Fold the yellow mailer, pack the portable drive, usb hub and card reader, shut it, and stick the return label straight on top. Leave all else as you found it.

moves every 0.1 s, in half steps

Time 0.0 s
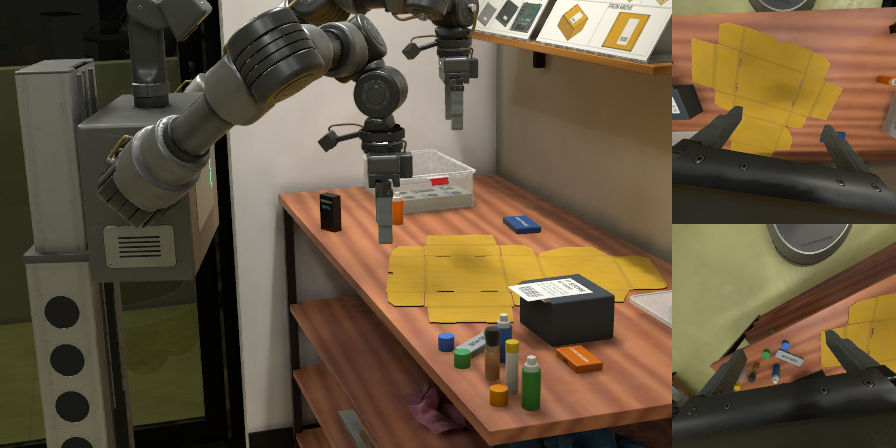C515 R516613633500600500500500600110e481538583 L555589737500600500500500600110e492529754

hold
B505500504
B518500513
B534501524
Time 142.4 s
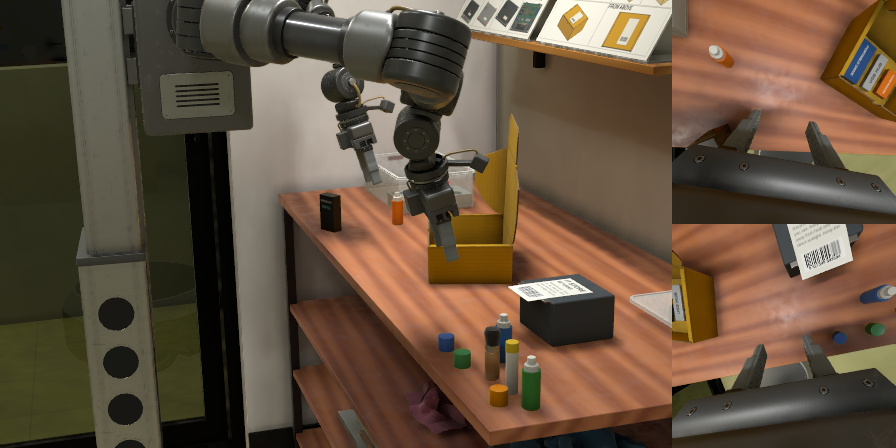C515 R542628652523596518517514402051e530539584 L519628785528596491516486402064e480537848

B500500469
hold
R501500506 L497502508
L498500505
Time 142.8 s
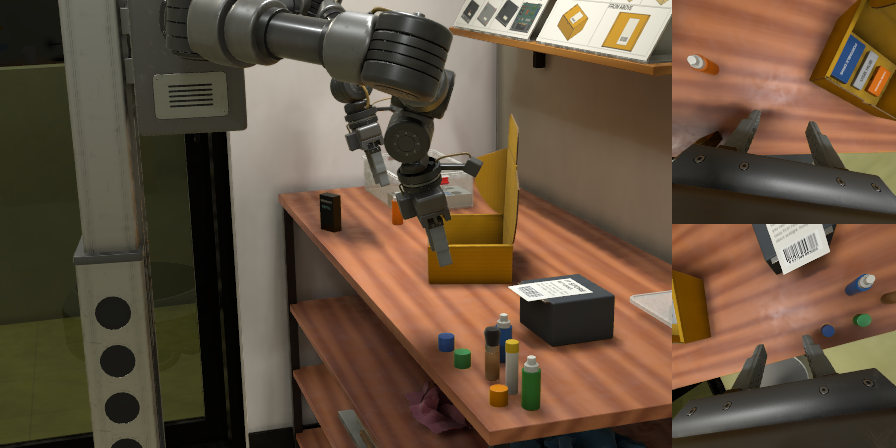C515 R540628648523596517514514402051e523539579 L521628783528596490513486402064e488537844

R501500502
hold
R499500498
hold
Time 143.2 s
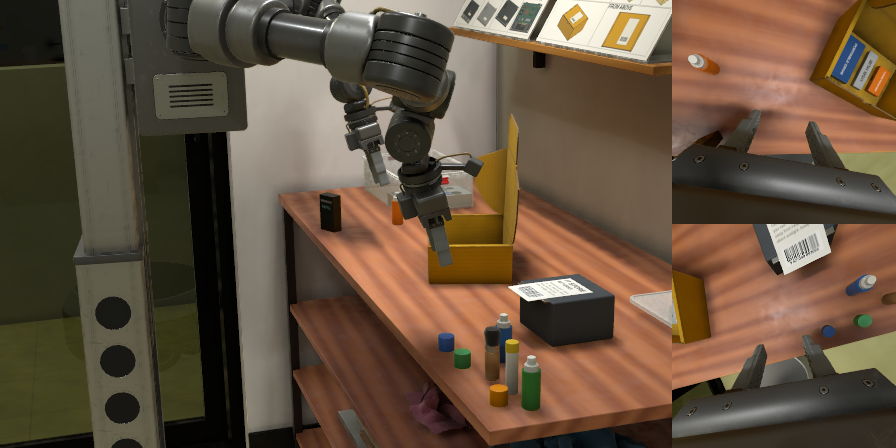C515 R540628648523596517514514402051e524539579 L521627782528596490513486402064e488537845

hold
R512480516512510501494 L507500477500518500466
R529460533526524503500 L514498451501538502500
R545442549542536509500 L523496427501560502500
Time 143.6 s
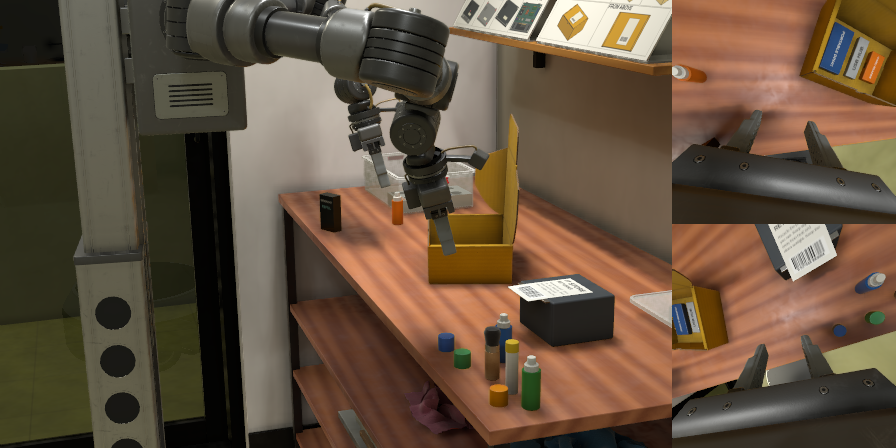C515 R544622653524594525503525403045e522538578 L523627776525596486496486401053e491537842

R556432562553544513500 L528494414500574500500
R564426569557548517500 L531496408496582497500e551500449
R564426574559546521500 L531498412496584495500
R565432576559544527500 L534500418494584492500
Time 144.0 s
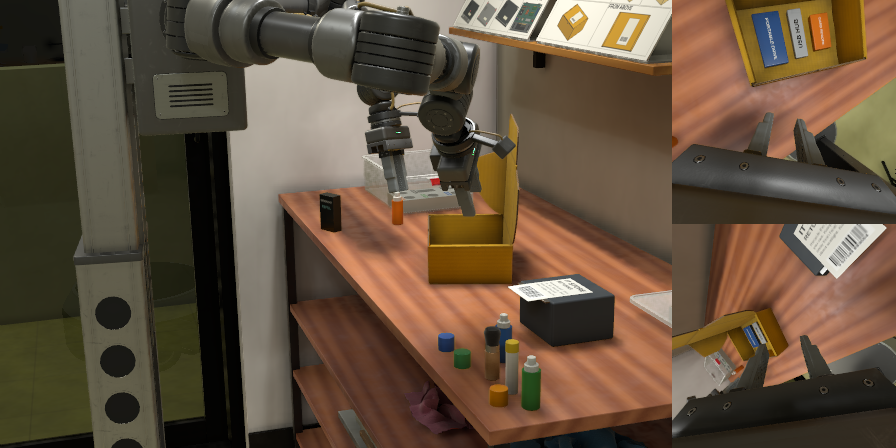C515 R556608667525582552468558425045e519537574 L530627758515595473442486420030e501537833

R563436576560540529500 L532504418490582489500
R563442581560538533500 L532508423487580486500
R563446585557534537500e519530526 L532512427486580485500
R561454595557530541500e531534543 L532520432484580481500
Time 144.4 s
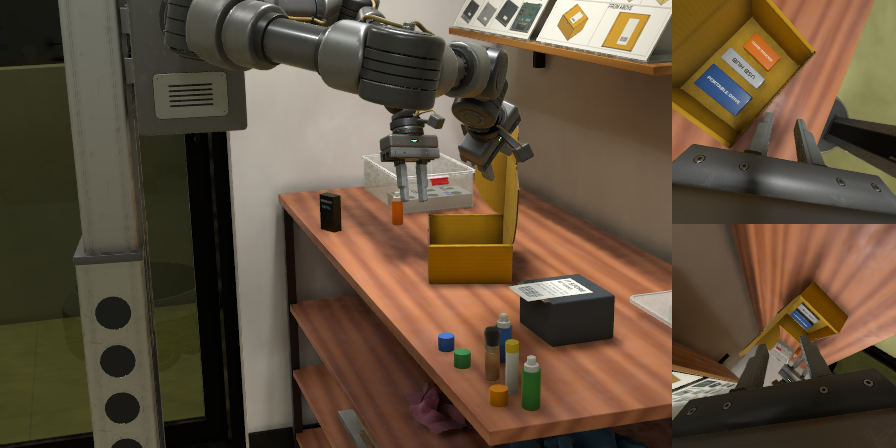C515 R569596684523561576436568464045e521542577 L537629742504591459407489465030e509540823

R557464601555526542500 L531528439483578479500
R545480589546520536500 L525534455484564481500e522520458
R532490571534514526500 L521532470486548485500
R514498540518506514500 L509520487493526490500
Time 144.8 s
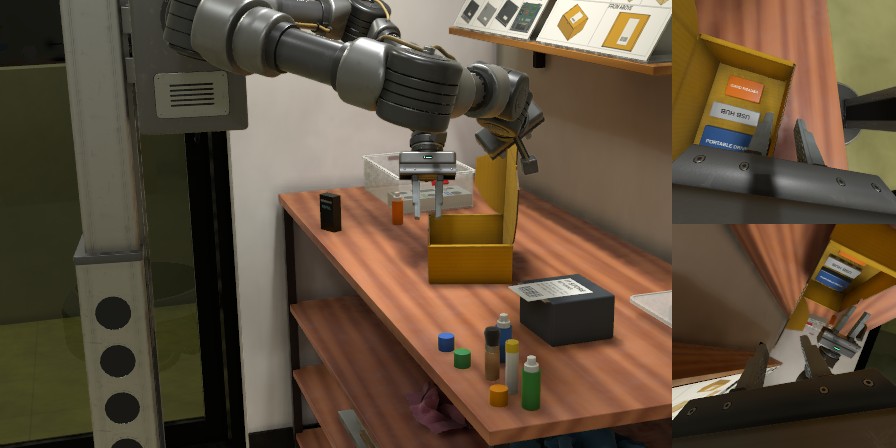C515 R578592701521543588418557492045e527551587 L542635734496587450400499506030e514544815

R501502515506502504500 L502508495497510495500
hold
R497500499
hold
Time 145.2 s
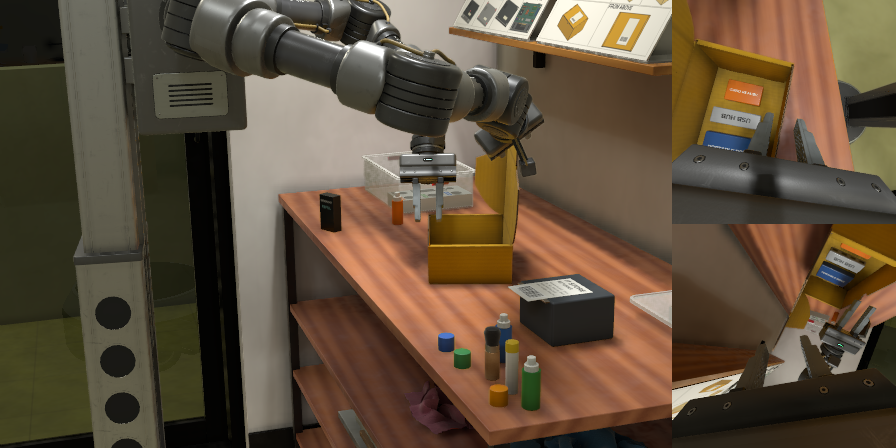C515 R577592702521542588418557493045e527552589 L542636734496587450400500508030e514545814

hold
hold
hold
hold
hold
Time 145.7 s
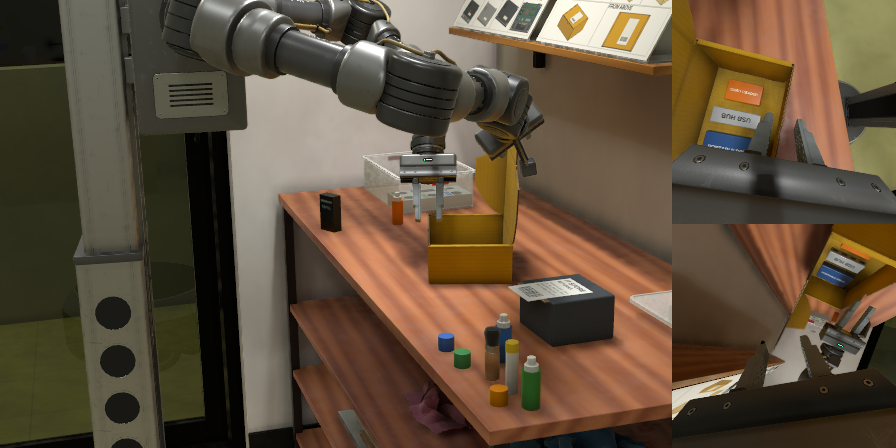C515 R577592702521542588418557493045e527552589 L542636734496587450400500508030e514545814

L498516496
L497536493
L493560486
L494568483
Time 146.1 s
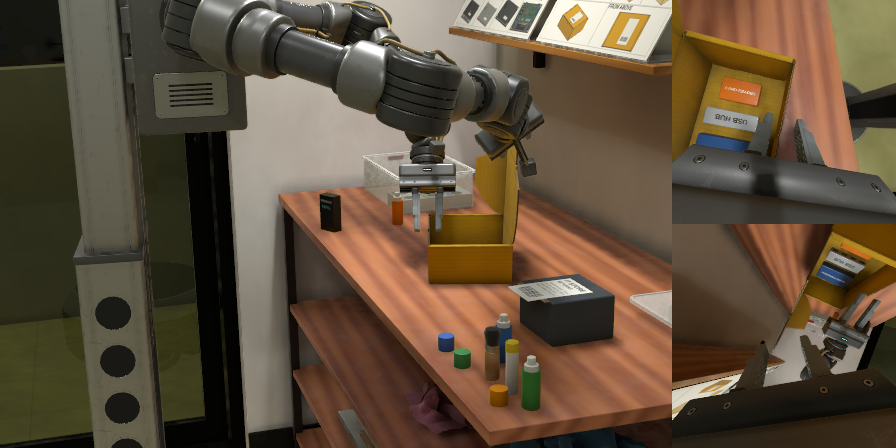C515 R577592702521542588418557493045e527552589 L541642732496587450400500508030e514550812

L493564486
R501500502 L497548488500500500470
R502504513 L497526495
R503510525
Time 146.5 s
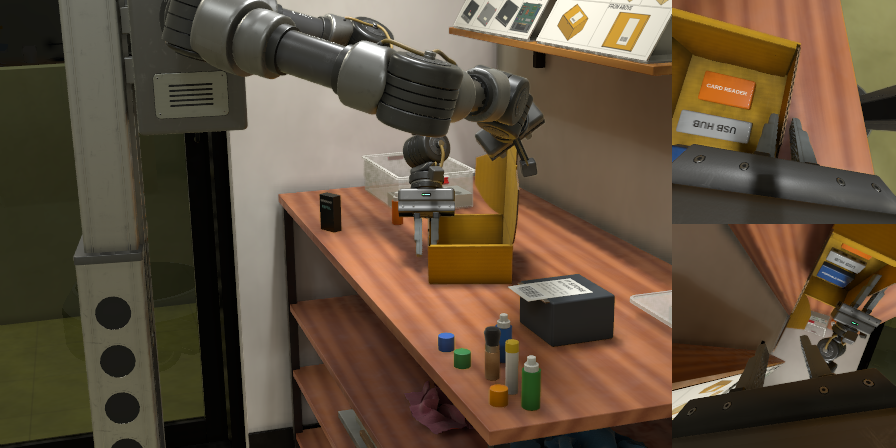C515 R578593702521542588418557493045e528553589 L541653730496587450400500508011e514557807

R505518539 L500500500
R508522549
R508524554
R506522550498498496500
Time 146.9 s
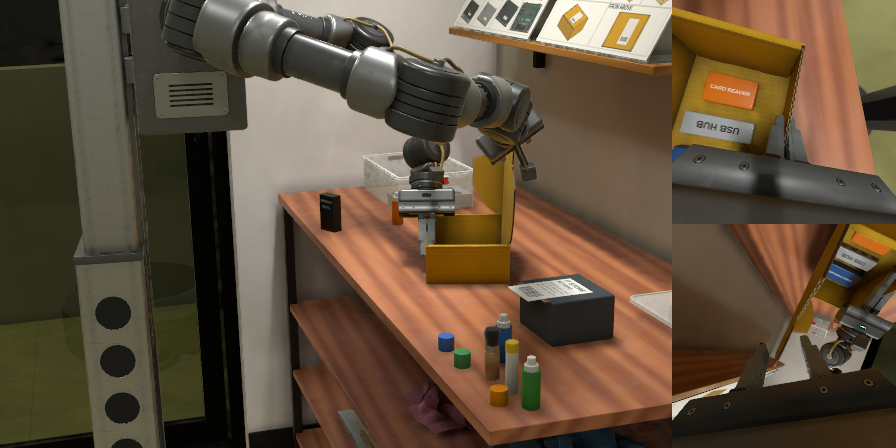C515 R579597712521542588418557493045e531556597 L541652730496587450400500508003e514557807

R493514532494490478500 L498504501
R483502510489482459500 L498506501
R479498497487476449500
R484500494488474446500
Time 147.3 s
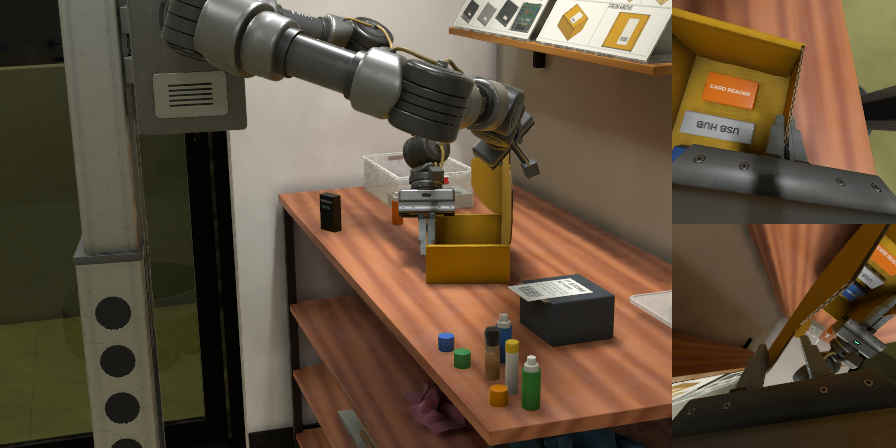C515 R577598715521542588435574480045e532556600 L541652730496587450400500509003e514557807

R491504495488474446500e504482494
R494504496486474447500e505482496
R492502497485474445500
R490504498485474445500
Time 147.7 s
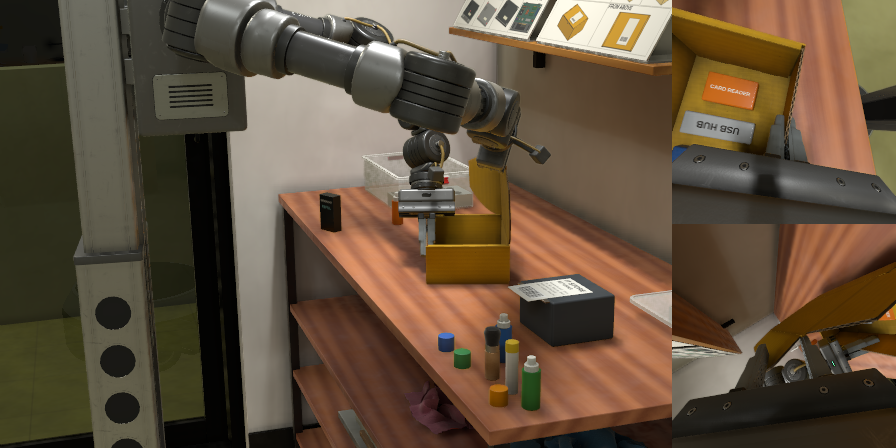C515 R574599715521542588473589464045e533553599 L541652730496587450400500509003e514557807

R489506496487476444500
R488510497487474444500
R483520497487476449500
R479530499487478453500e500500500
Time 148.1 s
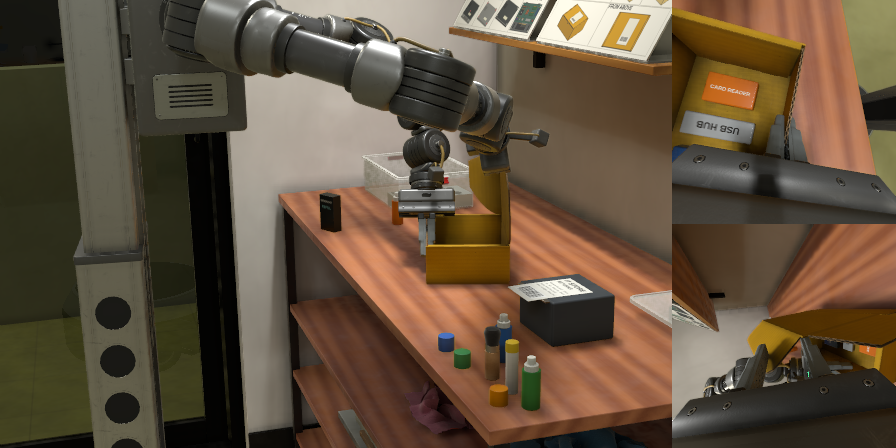C515 R572600715521541588514588455046e533553598 L541652730496587450400500509003e514557807

R479544497492484469500
R483556497495492485500
R494564496496498495500
R504558494
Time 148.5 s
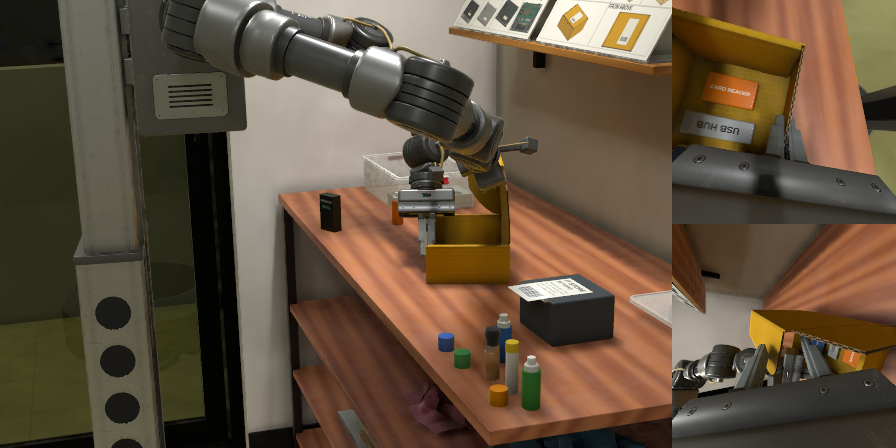C515 R568609715521541589531583454046e532557599 L541652730496587450400500509003e514557807

R506540493
R502518495
R497496495
R497476495
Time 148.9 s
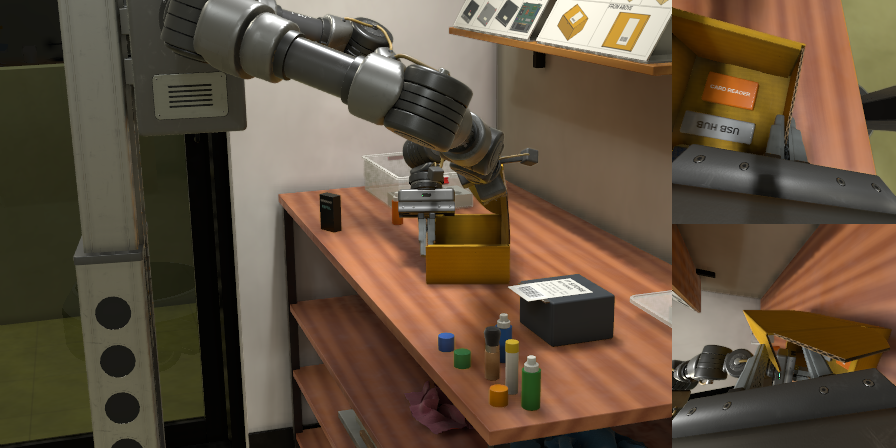C515 R568612715521541589531583454046e532559600 L541652730496586450400500509003e514557807

R505458496
R509450491
R504454471
R492462451
